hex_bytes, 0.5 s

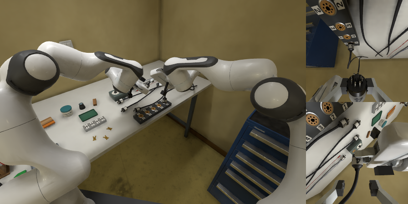R 17 456 793, -77 53 36, -64 -69 -35, 45. L -53 504 808, 66 66 36, -49 1 87, 31. Camera 1528, 0 61 79, 100 0 0

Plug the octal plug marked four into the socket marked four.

80780AAEA80383C8386FB7FD7FC804800800800FFF
